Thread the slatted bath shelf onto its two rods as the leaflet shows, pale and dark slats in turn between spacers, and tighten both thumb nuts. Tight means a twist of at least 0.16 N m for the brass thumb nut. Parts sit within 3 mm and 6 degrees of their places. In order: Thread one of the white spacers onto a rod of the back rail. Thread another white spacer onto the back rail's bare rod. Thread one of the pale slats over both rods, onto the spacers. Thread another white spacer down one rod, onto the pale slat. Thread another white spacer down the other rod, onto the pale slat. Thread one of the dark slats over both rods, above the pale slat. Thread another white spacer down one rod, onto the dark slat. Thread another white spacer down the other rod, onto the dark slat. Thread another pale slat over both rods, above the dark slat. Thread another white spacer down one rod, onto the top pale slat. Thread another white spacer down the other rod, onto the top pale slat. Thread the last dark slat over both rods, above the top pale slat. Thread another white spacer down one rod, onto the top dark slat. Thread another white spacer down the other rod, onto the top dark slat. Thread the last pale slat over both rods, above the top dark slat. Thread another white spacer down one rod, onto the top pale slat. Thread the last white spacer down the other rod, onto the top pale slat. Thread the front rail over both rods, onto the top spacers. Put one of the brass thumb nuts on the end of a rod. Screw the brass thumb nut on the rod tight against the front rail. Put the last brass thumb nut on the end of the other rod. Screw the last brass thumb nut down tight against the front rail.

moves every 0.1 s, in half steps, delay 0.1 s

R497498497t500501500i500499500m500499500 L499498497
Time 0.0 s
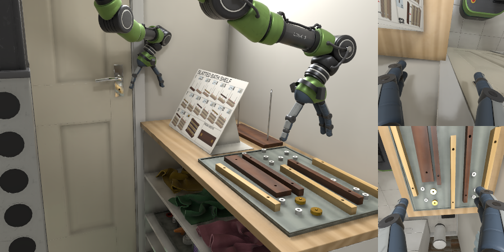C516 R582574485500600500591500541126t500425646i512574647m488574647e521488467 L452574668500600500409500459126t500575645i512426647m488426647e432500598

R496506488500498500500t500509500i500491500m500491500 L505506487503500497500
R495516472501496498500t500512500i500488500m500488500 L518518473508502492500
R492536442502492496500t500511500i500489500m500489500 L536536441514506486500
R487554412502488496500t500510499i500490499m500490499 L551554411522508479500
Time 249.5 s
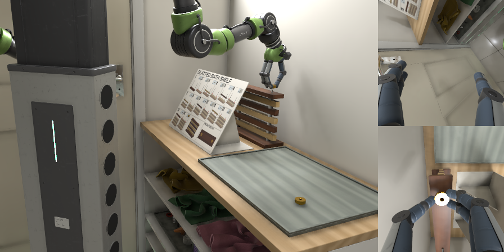C516 R583559597500600500413500451019t500482645i512518647m488517647e503516532 L398591584534564569472577442126t500575645i512426647m488426647e353494491

R498516499
hold
hold
hold
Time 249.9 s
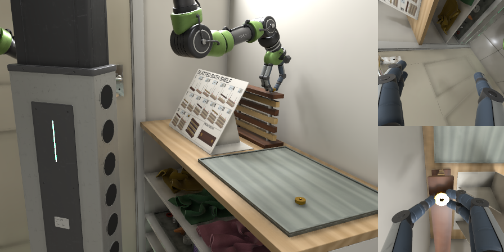C516 R583562597500600500413500451019t500481646i512518647m488517646e503516532 L398591584534564569472577442126t500575645i512426647m488426647e353494491

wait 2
R499500497t500510496i500492497m500492497
R502500496499510502500t500511496
R500500496499548502500
R500500496499592502500t500513496i500491497m500491497
R500500496500624500500t500514495i500490496m500490496
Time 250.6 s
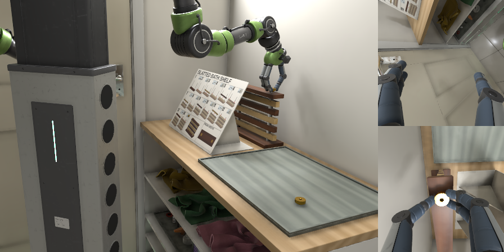C516 R583562597500600500409500458018t500481645i512517646m488517646e503516533 L398591584534564569472577442126t500575645i512426647m488426647e353494491

R500500496501636498500
R500500496499640497500
R498500495498642499500m500489496
R498500495498642499500t500515494i500489496
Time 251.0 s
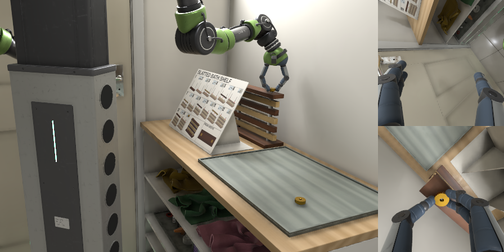C516 R583562597499600501405499531018t500482645i512517646m488517646e507513539 L398591584534564569472577442126t500575645i512426647m488426647e353494491

R498500495498636499500t500511496i500491497m500491497
R498500495498602499500t500504499i500497499m500497499
R498498495497564501500t500499500i500501500m500501500
R497498496t500497500i500502500m500502500
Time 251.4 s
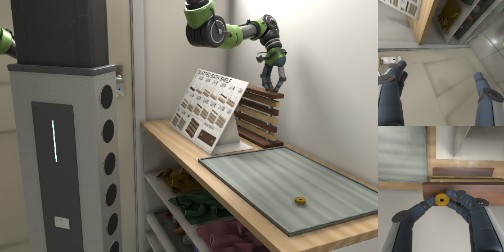C516 R583562596501600501453499588019t500482645i512518646m488518646e515508548 L398591584534564569472577442126t500575645i512426647m488426647e353494491

Rt500496500i500502500m500502500
Rt500496500i500503500m500502500
Rt500497500m500502500
R500498500500500500500
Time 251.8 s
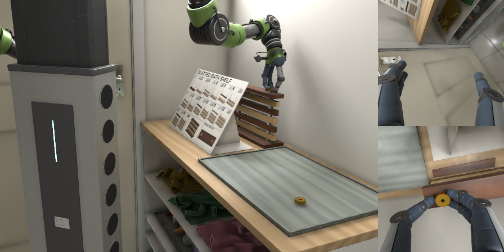C516 R583562596500600500465500594026t500478645i512521646m488521647e517507550 L398591584534564569472577442126t500575645i512426647m488426647e353494491

Rm500501499
Rt500499500
R498500499m500501500
R498502499i500501500
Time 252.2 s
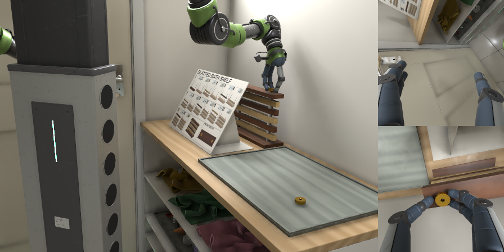C516 R583562596500600500465500594029t500476645i512522646m488523646e517507550 L398591584534564569472577442126t500575645i512426647m488426647e353494491

R498502499500476500500
R499502502500432500500
R499500502500392500500
R498498499501368498500
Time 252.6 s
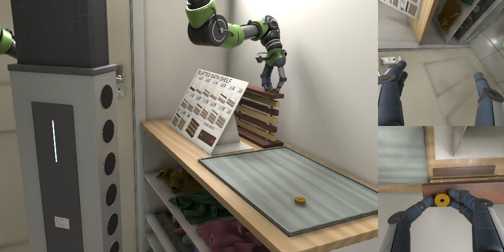C516 R583563597499600500445500584030t500476645i512523646m488523646e516508549 L398591584534564569472577442126t500575645i512426647m488426647e353494491

R499496497501360498500
R499496497501358498500
R500498500501358498500
R500498500503360499500
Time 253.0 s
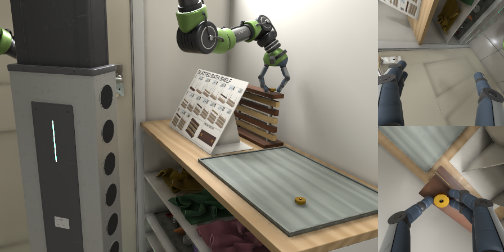C516 R583563597498600499402499518030t500476645i512523646m488523646e507513540 L398591584534564569472577442126t500575645i512426647m488426647e353494491

R502498501504380497500t500504500i500496500m500496500
R502498501504418497500
R500498500504478497500t500504500i500496500m500496500
R499498497501548498500t500504500i500496500m500496500
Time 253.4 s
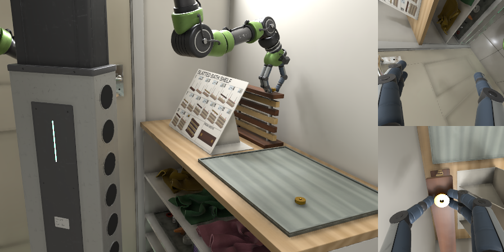C516 R583563597499600499410499456024t500479645i512520646m488520646e503515533 L398591584534564569472577442126t500575645i512426647m488426647e353494491

R497498496500602500500t500501500i500500501m500500501
R499498497500630500500t500511496i500492498m500492498
R499500497501640498500t500522490i500485494m500484494
R499498497499642497500t500526487i500481491m500480491
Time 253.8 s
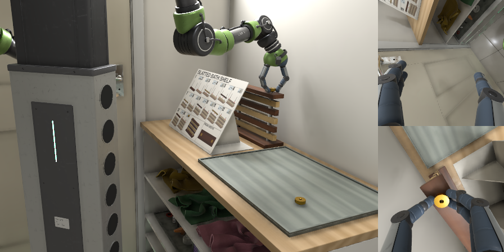C516 R583563596498600500400498510019t500481645i512517646m488518646e505515536 L398591584534564569472577442126t500575645i512426647m488426647e353494491

R499496497498642499500t500523489i500483493m500483493
R498496499498642499500i500483493m500482493
R498494499496622498500t500512496i500491497m500491497
R498494499496584500500t500499500i500500501m500500501
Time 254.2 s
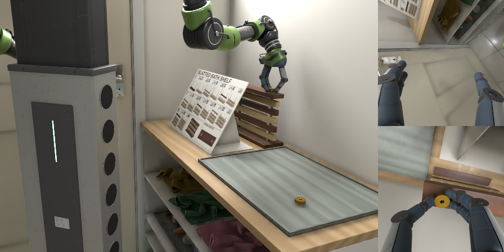C516 R583563596500600502440499580017t500483644i512516646m488517646e512510545 L398591584534564569472577442126t500575645i512426647m488426647e353494491

R498496499497522501500t500498500i500501500m500501500
R500496500499452502500t500497500i500502500m500502500
R501498498499398502500i500502499m500503499
R499498497500370500500t500499500
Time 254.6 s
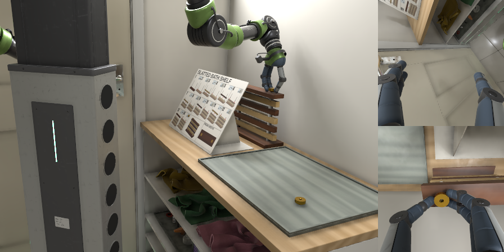C516 R583563597500600500445500583023t500479645i512519646m488519646e515508549 L398591584534564569472576442126t500575645i512426647m488426647e353494491

R499498497500362500500
R498498499501360498500i500502500m500502500
R500498500501358498500t500499500
R499498502503358499500
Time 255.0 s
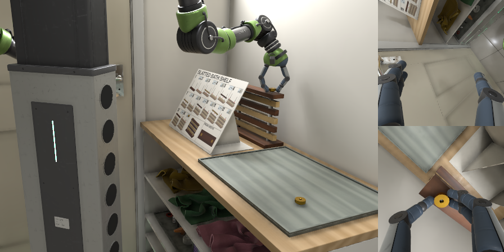C516 R583563597498600499402499518026t500478645i512521646m488522646e507513540 L398591584534564569472577442126t500575645i512426647m488426647e353494491

R502498501504380497500t500503501i500497501m500497501
R502498501504416497500t500503501
R500498500504478497500t500503501i500496501m500496501
R498498499503548499500t500501500i500499500m500499500
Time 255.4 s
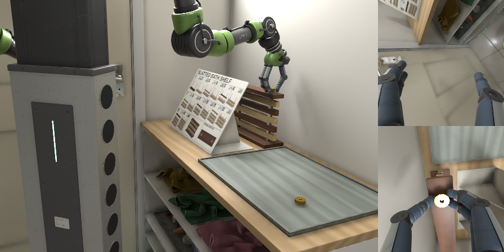C516 R583563597499600499410499456023t500480645i512519647m488520647e503515533 L398591584534564569472577442126t500575645i512426647m488426647e353494491

R496498498500602500500t500510496i500492497m500492497
R499498497500630500500t500519491i500485494m500485494
R499498497499640497500t500522489i500484493m500483493
R499498497499642497500m500485494
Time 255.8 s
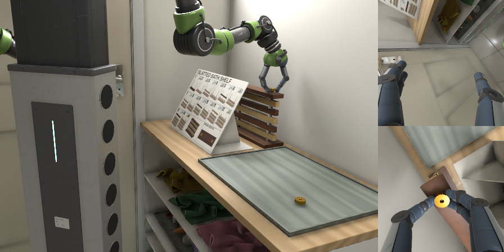C516 R583563597498600500400498510018t500482644i512517646m488518646e505515536 L398591584534564569472577442126t500575645i512426647m488426647e353494491

R499496497498642499500t500522490i500482493m500482493
R496496498498642499500t500523489i500481492m500481492
R498494499496622498500t500512496i500490497m500490497
R498494499496586500500t500499500i500500501m500500501
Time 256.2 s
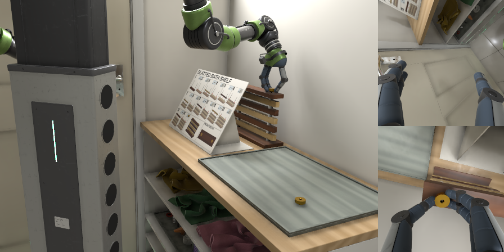C516 R583563596500600501439499580017t500483644i512517646m488517646e512510545 L398591584534564569472577442126t500575645i512426647m488426647e353494491

R498496499497522501500t500498500i500501500m500502500
R500496500499452502500t500498500i500503500m500503500
R500498500500398500500t500498499
R498498499500370500500
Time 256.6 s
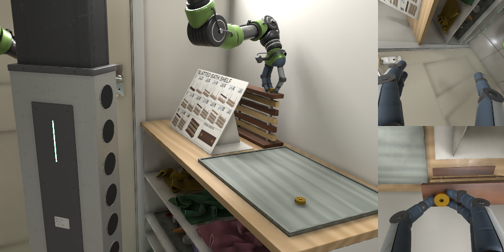C516 R583563597500600500445500583023t500479644i512520646m488520646e515508549 L398591584534564569472577442126t500575645i512426647m488426647e353494491

R499498497500362500500
R499498497501358498500t500501500
R500498500501358498500t500499501i500502500m500501500
R499498502501358498500t500498501m500502500
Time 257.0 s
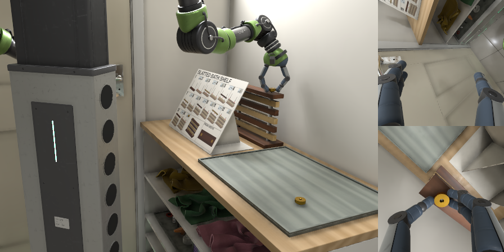C516 R583563597498600500402499518025t500479644i512521646m488521646e507513540 L398591584534564569472577442126t500575645i512426647m488426647e353494491

R502498501502380496500t500501501i500496500m500496500
R502498501504416497500t500502501
R500498500504478497500t500503501
R499498497503550499500t500504500i500501500m500501500
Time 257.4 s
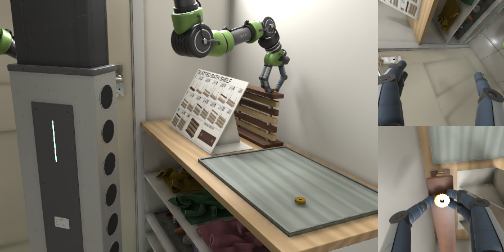C516 R583563597500600499410499456023t500479645i512519647m488519647e503515533 L398591584534564569472577442126t500575645i512426647m488426647e353494491

R499498497502602501500t500502499i500497499m500498499
R501498498500630500500t500511496i500490497m500490497
R499500497498640499500t500520491i500483494m500482494
R499498497499642497500t500525488i500480492m500480492
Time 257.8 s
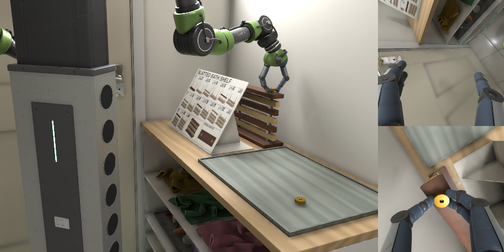C516 R583563596498600500400498509019t500481645i512517646m488518646e505515536 L398591584534564569472577442126t500575645i512426647m488426647e353494491

R499496497499642497500t500523488i500482492
R499496497498642499500t500523489i500481492
R499496497497622501500t500512496i500490497m500490497
R499496497496586500500t500499500i500499500m500499500
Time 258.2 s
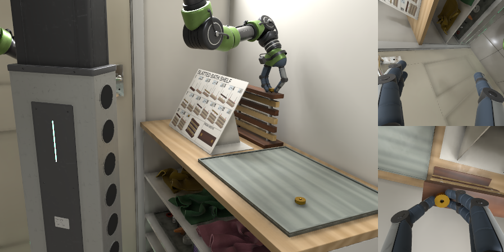C516 R583563596500600502439499579017t500483644i512517646m488517646e512510545 L398591584534564569472577442126t500575645i512426647m488426647e353494491

R498496499497522501500t500498500i500501500m500501500
R500498500498452499500t500497500i500502500m500502500
R500498500500398500500t500498500i500503500m500503500
R498498499500370500500m500503500
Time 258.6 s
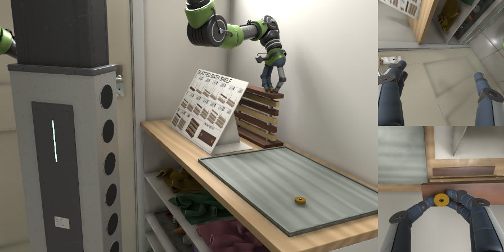C516 R583563597500600500445500583023t500479644i512519647m488519646e515508549 L398591584534564569472576442126t500575645i512426647m488426647e353494491

R499498497500362500500t500499500
R499498497501360498500i500502500m500502500
R500498500501358498500t500499501i500502500m500502500
R499498502501358498500t500498501i500502500
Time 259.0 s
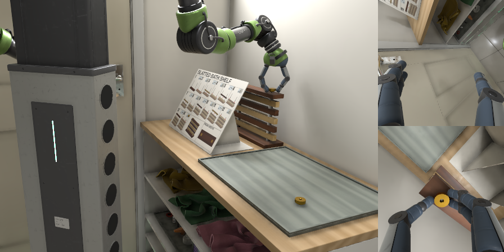C516 R583563597498600500402498518027t500478645i512521647m488522646e507513540 L398591584534564569472577442126t500575645i512426647m488426647e353494491

R502498501502384496500
R502498501504428497500i500501500m500501500
R500498500504468497500t500499500
hold
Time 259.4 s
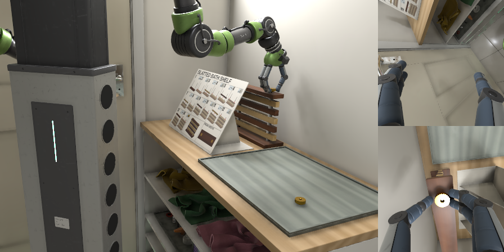C516 R583563597500600499409499459030t500476645i512523647m488523646e503515533 L398591584534564569472577442126t500575645i512426647m488426647e353494491

R498498499
hold
Rt500504500i500496500m500496500
Rt500505500i500495500
R496498498t500505500i500495500m500496500
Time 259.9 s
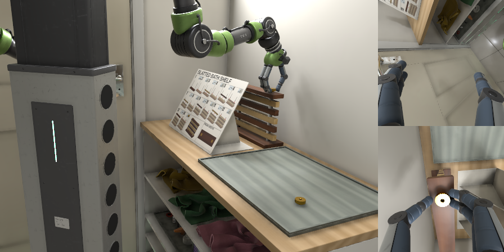C516 R583562597500600500410500457029t500476645i512523647m488523646e503516532 L398591584534564569472577442126t500575645i512426647m488426647e353494491

Rt500505500i500495500m500496500
R498498499500508500500t500502499i500497499m500498499
R498500499499546502500t500511495i500491496m500492497
R499500497499590502500t500519491i500485494m500486495
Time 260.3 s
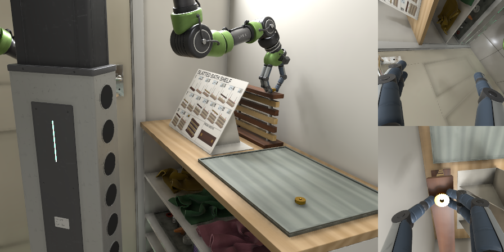C516 R583562597500600500409500458021t500481646i512519647m488519646e503516532 L398591584534564569472577442126t500575645i512426647m488426647e353494491

R499498497500622500500t500520491m500486495
R499498497499636497500t500523489i500482493m500483493
R499498497499642497500t500524488i500481492m500482493
R497496496498642499500t500525488i500480492m500481493
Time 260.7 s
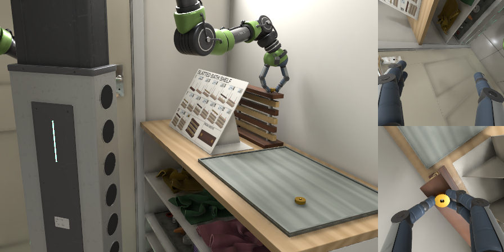C516 R583563596499600501401499516017t500483644i512517646m488517645e506514538 L398591584534564569472577442126t500575645i512426647m488426647e353494491

R496496498498638499500
R496496498498628499500t500519492i500485495m500485495
R496496498496594500500t500507498i500495499m500495499
R496496498497548501500t500499500i500501500m500501500
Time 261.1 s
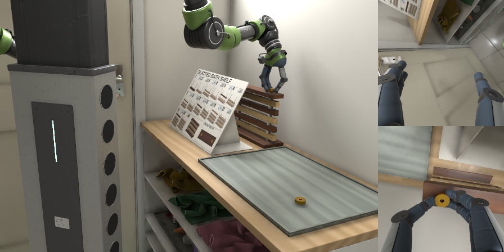C516 R583563596500600501443499582017t500483644i512517646m488517646e514509547 L398591584534564569472577442126t500575645i512426647m488426647e353494491

R498498499497478501500t500498500i500502500m500502500
R500498500500418500500t500498499i500503499m500503499
R498498499500380500500
R498498499500364500500i500501500
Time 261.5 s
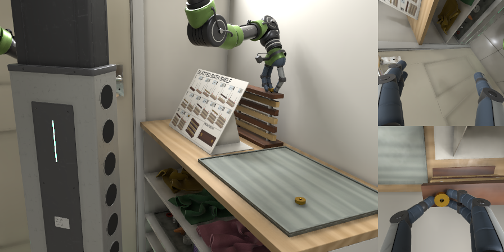C516 R583563596500600500445500584023t500480644i512520646m488519646e514509548 L398591584534564569472577442126t500575645i512426647m488426647e353494491

R498498499500360500500
R500498500501358498500
R500498500502358496500
R500498500502366496500t500496502i500497501m500499502
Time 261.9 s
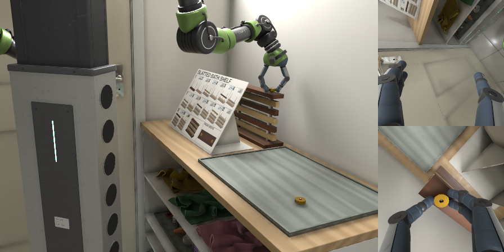C516 R583563597498600499402498518025t500479644i512521646m488521645e507514538 L398591584534564569472577442126t500575645i512426647m488426647e353494491

R502496501504398497500i500496501m500498502
R502496501504444497500i500496500m500497501
R500498500503514499500t500499500i500499500m500498500
R499500497500578500500t500508498i500494498m500495498
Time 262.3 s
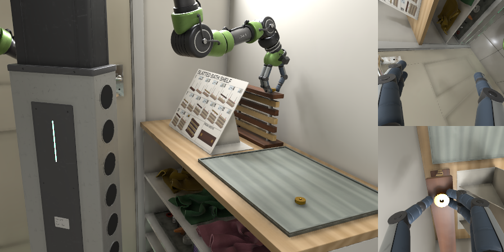C516 R583562597499600499410499456027t500475646i512519647m488520647e503516533 L398591584534564569472577442126t500575645i512426647m488426647e353494491

R499500497500620500500t500519493i500486495m500487495
R501498498501636498500t500527488i500479491m500480491
R500496500499642497500t500526487i500480491m500478491
R500496500499644497500t500525488i500479491m500477491
